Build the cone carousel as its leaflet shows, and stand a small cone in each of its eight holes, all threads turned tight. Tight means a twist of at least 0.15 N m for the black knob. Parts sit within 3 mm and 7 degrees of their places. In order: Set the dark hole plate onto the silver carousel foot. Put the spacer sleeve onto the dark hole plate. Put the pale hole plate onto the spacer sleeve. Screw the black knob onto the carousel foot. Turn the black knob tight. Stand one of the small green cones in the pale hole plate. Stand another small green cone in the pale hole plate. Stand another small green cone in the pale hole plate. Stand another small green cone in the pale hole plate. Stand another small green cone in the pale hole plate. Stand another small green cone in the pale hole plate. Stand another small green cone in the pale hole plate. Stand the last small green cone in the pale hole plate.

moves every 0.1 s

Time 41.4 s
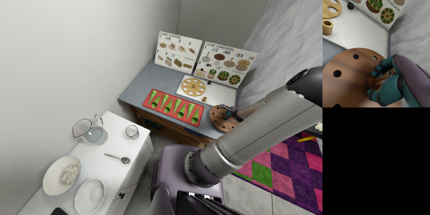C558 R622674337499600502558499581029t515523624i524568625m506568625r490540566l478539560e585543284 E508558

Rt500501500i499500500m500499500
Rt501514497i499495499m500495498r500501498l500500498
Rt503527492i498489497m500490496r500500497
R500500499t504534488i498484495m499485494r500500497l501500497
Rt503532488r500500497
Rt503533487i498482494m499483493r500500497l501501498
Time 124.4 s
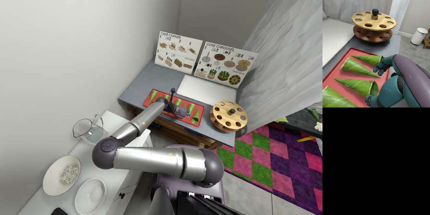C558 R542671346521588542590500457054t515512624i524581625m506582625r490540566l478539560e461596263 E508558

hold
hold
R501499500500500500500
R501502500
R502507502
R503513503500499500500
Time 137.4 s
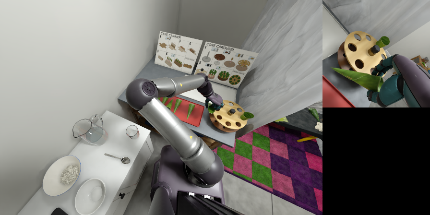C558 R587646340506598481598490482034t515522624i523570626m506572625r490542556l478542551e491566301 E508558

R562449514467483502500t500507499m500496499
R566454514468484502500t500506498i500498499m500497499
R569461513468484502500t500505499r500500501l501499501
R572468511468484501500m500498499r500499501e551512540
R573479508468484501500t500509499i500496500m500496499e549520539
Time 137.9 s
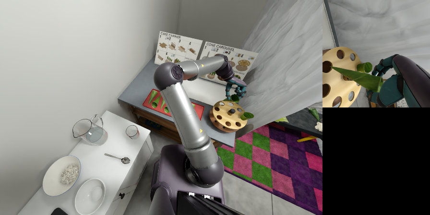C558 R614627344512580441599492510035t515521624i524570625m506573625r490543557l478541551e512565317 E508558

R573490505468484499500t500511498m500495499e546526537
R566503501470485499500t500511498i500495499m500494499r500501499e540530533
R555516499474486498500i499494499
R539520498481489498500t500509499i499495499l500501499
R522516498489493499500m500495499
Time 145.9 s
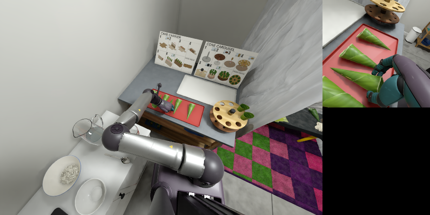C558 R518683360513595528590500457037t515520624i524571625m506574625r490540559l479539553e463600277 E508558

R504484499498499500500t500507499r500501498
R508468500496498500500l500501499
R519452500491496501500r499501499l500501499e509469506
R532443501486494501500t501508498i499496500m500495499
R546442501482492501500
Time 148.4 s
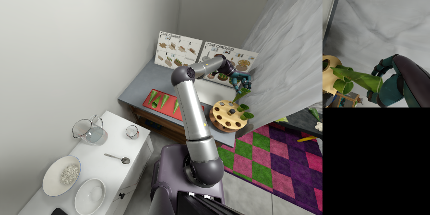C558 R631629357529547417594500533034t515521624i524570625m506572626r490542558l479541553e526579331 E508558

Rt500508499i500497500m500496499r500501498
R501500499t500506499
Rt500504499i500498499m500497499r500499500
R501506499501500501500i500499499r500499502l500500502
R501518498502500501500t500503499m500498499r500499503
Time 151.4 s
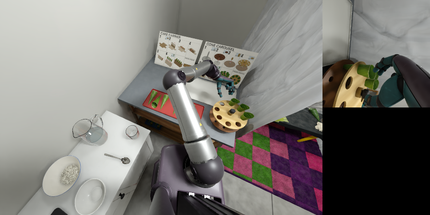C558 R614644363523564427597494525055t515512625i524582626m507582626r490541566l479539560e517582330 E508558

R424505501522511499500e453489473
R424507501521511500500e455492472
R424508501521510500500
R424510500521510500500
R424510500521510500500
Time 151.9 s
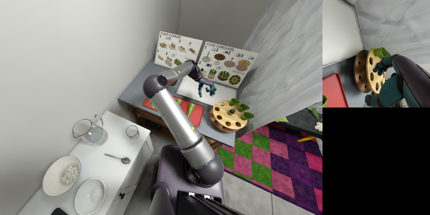C558 R579649365514585450599487506055t515512625i524582626m507582626r490541566l479539560e499578318 E508558

R424511500520510500500
R423511500520510500500
R423512500520510500500
R424512500520510500500
R424513500520510500500e468511465
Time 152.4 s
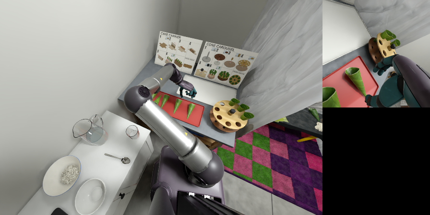C558 R550653367510595472599486490055t515512625i524582626m507582626r490541566l479539560e484578304 E508558

R424514500520510500500e469514465
R424514499521510500500e470517465
R424515500521509500500
R424516499521510500500
R425519499522510500500
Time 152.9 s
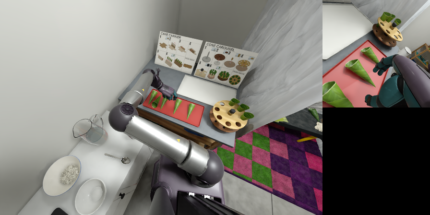C558 R516661369510599502596491472055t515512625i524582626m507582626r490541566l479539560e472585290 E508558

R427521499522510500500
R435525499521510500500
R446526498519509500500
R465519498513506500500
hold
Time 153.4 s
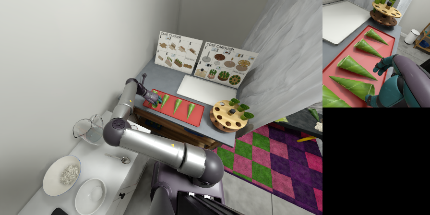C558 R493670369513596526591499459055t515512625i524582626m507582626r490541566l479539560e465596280 E508558

R495503499503501501500
hold
hold
hold
R501504501500501500500
R500510504
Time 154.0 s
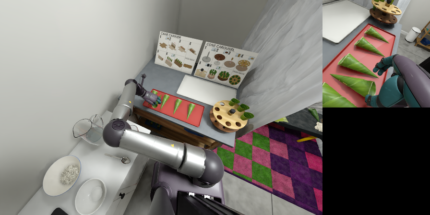C558 R492671370512595528591500459055t515512625i524582626m507582626r490541566l479539560e465597280 E508558

R501518505
R501522505500501500500e500518510
R502524503e499520506
R502523502t500506500i500494500m500493500e499519505
R501519501t500502500i500499500m500498500e500512505
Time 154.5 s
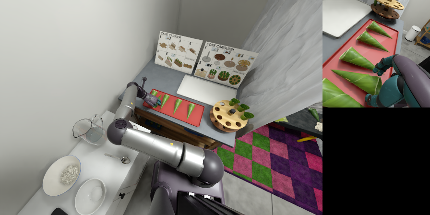C558 R492679372513595528590500457052t515513625i524580626m506581626r490541566l479539560e465603283 E508558

R502513501t500506499i500497499m500497499r500500499l500500499e500509503
R501507500t500504500i500494500m500494500r500500501l500500501e500506502
Ri500495500m500494500l500500501e500503501
Rt500499500i500495500m500501500
Rt500502500i500499500m500498499l500500499
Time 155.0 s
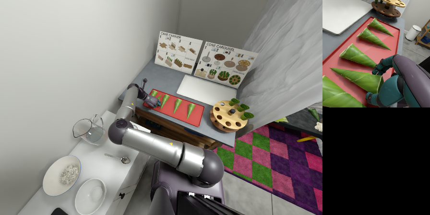C558 R492683372513595528590500457044t516517625i524574625m507577626r490541566l479539560e464605284 E508558

Rt500507499i500498500m500496499r500500498l500500498
Rt500512498i500496499m500493498r500500497l501500497
Rt500512498
Rt500512498i499494499m499492498r500500497l501501497
Rr499500497
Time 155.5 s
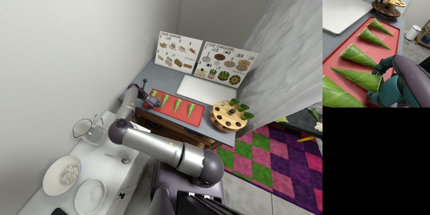C558 R492683372513595528590500457038t515520624i524572625m506575625r491541563l479540556e465605284 E508558

Rl500500498
R503491499499499499500m500494499r500500497l500500498
R506476499498497499500
R514459499494493497500r500501497l500501498
R525446498489488494500
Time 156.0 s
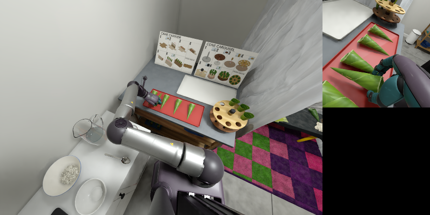C558 R494677372513596526592498460036t515521624i523571625m506573625r490541559l479540553e465601283 E508558

R538442496485484492500
R551445494481481490500t500510498i500495499m500494499r500501498l500501498
R560450494479478489500
R566456493478477488500
R569461493478476488500r499501499e508476497
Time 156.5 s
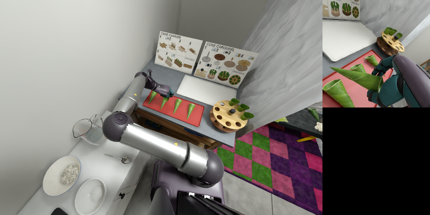C558 R517654369523597503597477493034t515522624i524570625m506572625r490542556l478542551e468587282 E508558

R572465492478476487500e508478498
R573468492478476487500
R574470491478476487500
R574472491478476487500
R575473491478476488500
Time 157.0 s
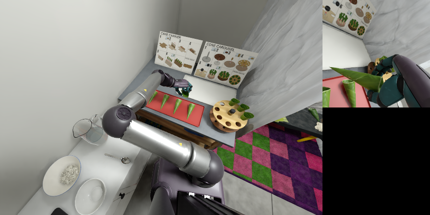C558 R544642366539591485589467530034t515522624i524570625m506572625r489542556l478542551e472577282 E508558

R575475490478476488500
R575476490478476488500
R576478490478475487500
R575479490478475487500
R575481490477475487500
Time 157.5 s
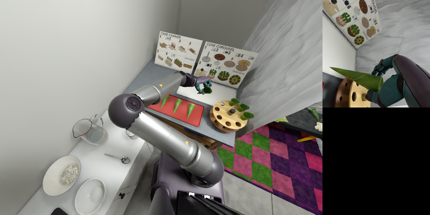C558 R578631362562574475563471572033t515522624i524570625m506572625r489542556l478542551e480567286 E508558

R574483489477475487500
R572487489477475488500
R569490489478475488500
R561497490479475489500
R552506491480477489500
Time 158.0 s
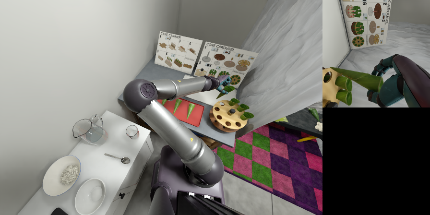C558 R606626358581554479531491595033t515522624i524570625m506572625r489542556l478542551e489563296 E508558

R537510493484482492500
R522509495
R510504497496495498500
hold
hold
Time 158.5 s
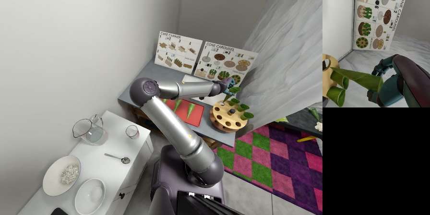C558 R614629357587547484518501598033t515522624i524570625m506572625r489542556l478542551e490570305 E508558

hold
R502512499
R503524499501500501500
R503534499
R503537500
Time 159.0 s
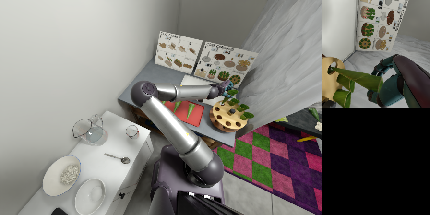C558 R614635357587547484518500598033t515522624i524570625m506572625r489542556l478542551e489577309 E508558

R502537499
R501536498
R500534498
R500532499
R501528499
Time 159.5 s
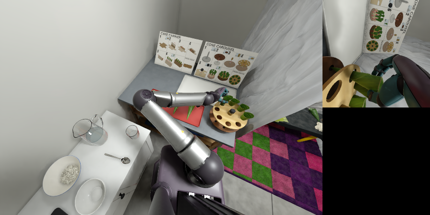C558 R614649357586548484518500598033t515522624i524570625m506572625r489542556l478542551e486595315 E508558

R501523499t501507499i500497500e498530505
R501516499t500502500i500499500m500498500e498521503
R501509499t500499500i500501500m500501500e497513501
Rt500497500i500503500m500503500e498505500
Rt500496500i500505500m500505500
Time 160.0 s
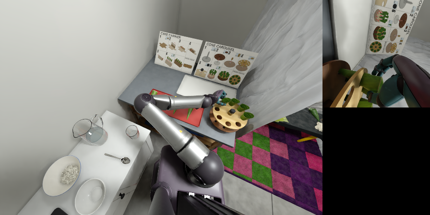C558 R615656357586548484518500598037t515520624i524571625m506574626r489542556l478542551e485603316 E508558

Rt500491500i500510500m500509500r500500503l500499504
Rt500493500m500507500r500499504l500499503
Rr500498507l501498506
Rr500499504l501499503
R497493499r500501503l500500503
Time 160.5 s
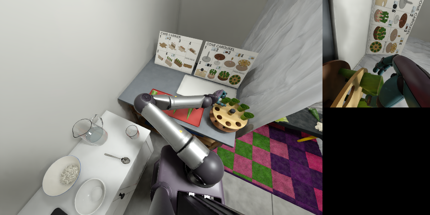C558 R615656357586548484518500598054t515512624i524581625m506582626r490541563l478539557e485603316 E508558

R490480501r500500502l500500502
R482470502500498502500
R477466503499494504500r500500502
R472472505500488508500r500500502l501500501
R467481507500480512500
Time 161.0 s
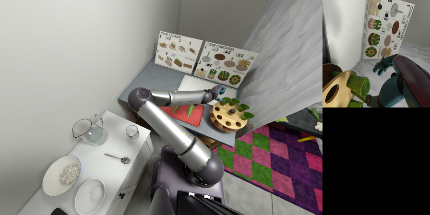C558 R606645359585552491510501599055t515512624i524581625m506582626r490541566l478539559e484586309 E508558

R462490510501475516500r500499501e513445478
R456497512502472519500e519447481
R451501514502472522500e526448483
R446504516502472524500
R443506519501473526500
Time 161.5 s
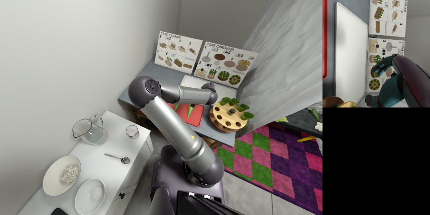C558 R588645365568571519476497597055t515512624i524581625m506582626r490540566l479539559e491564301 E508558

R439508521500475527500e538460493
R436509523498476528500e536470499
R432510525496478528500e531480504
R431511526494479528500e527489510
R430512527491481527500e521498515
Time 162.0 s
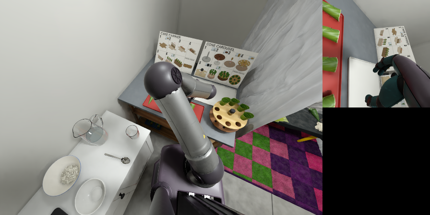C558 R557650377524591533447484583055t515512624i524581625m506582626r490540566l479539559e505552300 E508558

R430513528488482526500e515506520
R429514529485483524500e510513525
R429515529482484521500e506520528
R429516529479484519500e503527531
R429518530477483516500e501535535
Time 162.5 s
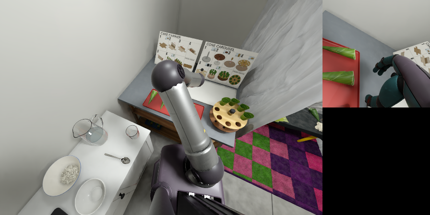C558 R526657389488599512433483573055t515512624i524581625m506582626r490540566l479539559e509558309 E508558

R429519530475481514500e501543538
R431520530474479511500e503552541
R434522528474478508500
R441525525476478506500
R450528521478478504500
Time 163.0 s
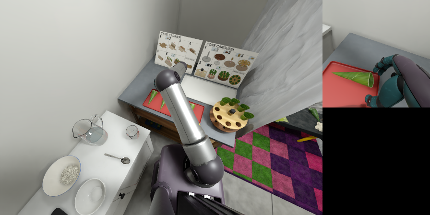C558 R499665400478593471415497553055t515512624i524581625m506582626r490540566l479539559e510578325 E508558

R465524514483482503500
R480516506
R492506501496496502500
hold
hold
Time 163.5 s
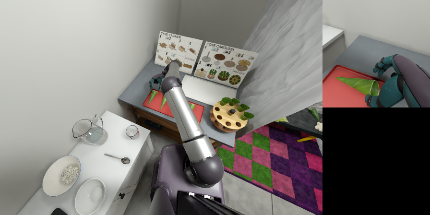C558 R492670402481588458409500542055t515512624i524581625m506582626r490540566l479539559e515594333 E508558

hold
R499505499
R497511498
R495518496
R495521495
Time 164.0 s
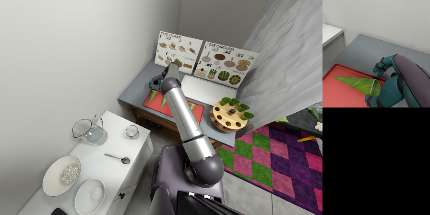C558 R490674401480588458410500543055t515512624i524581625m506582626r490540566l479539559e515596334 E508558

R497523494
R498523494t500507500i500494500m500494499
R499518495t500502500i500499500m500499499
R500513497t500507500i500497500m500497499r500500499l500500499
R500507498t500504500i500495500m500496500r501500500l500499500
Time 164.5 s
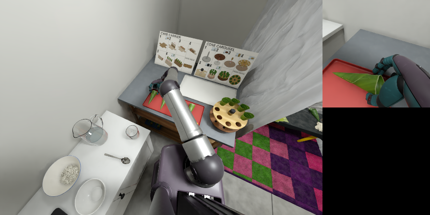C558 R489682400480588458410500543048t515516624i524579625m506580625r490540566l479539559e514600334 E508558

Ri500495500
Rt500498500i500495500m500501500l500500501
Rt500502500i499500500m500500501r499500500
Rt500507500i500499500m500498500r499500498l500501499
Rt501512498i500497499m500495499r500500497l501500497
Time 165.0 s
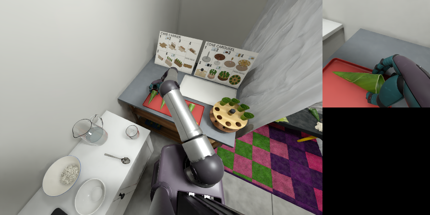C558 R489683400480588458410500543042t516519624i524575625m506577625r490540565l478539559e514601334 E508558

Rt500511498i500496499r500500497l501501497
Rt500511498i499494499m500494499r500500497l501501497
Rr500500497
Ri499494500m500494499r500500497l500500498
Rt501510499r500500497l500500498
R502496498i500494499m500494499l500500498
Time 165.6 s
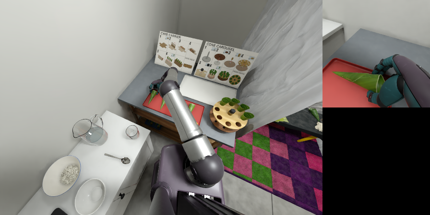C558 R489683400480588458410500543037t515521624i523573625m507575625r490540560l479540554e514601334 E508558

R504484497502500500500t501510499i500494499r500501497l500501498
R508468495504499499500
R517452490508499497500t501511498l500501498
R527443484512498496500i499494499m499495499r500501499
R540443477516497495500
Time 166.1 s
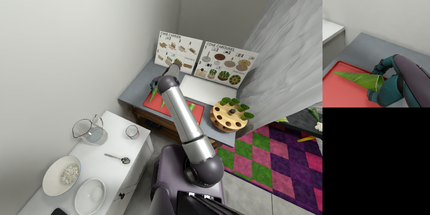C558 R494671398483592464409499542035t515523624i524572625m506574625r490541557l478541551e511588329 E508558

R549447472518497495500
R557453469519497494500r499501499
R561458466520496493500
R564462465520496493500
R566466464520496493500
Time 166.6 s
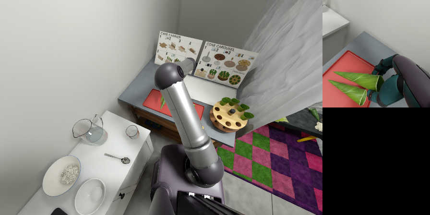C558 R516652387492599490407496537034t516523624i523571625m506573625r490542556l478542551e511563315 E508558

R567469464520496493500e513461469
R568471463520496493500e516464470
R568473463520496493500e519467472
R568474463520497493500e523469473
R569475463520497493500e526472475
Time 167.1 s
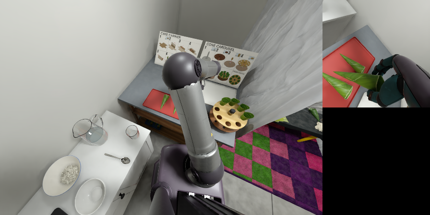C558 R544640374501598519405495531034t516523624i523571625m506573625r490542556l478542551e518548303 E508558

R569476463520497493500e528476478
R569478462521496493500e530479481
R569479462521496493500
R569481463521496493500t500509498i500495499r500501500
R569482463522497493500
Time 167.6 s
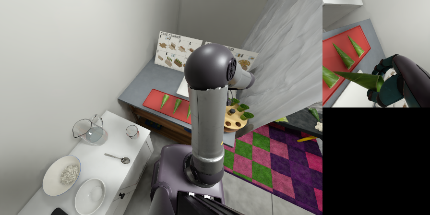C558 R572630360508588547403496525034t515523624i523571625m506573625r490543556l478542551e530539295 E508558

R570486463522497493500
R569491463523496493500
R563500466523496492500e546511521
R552508471521497493500e546516525
R534509481515498495500
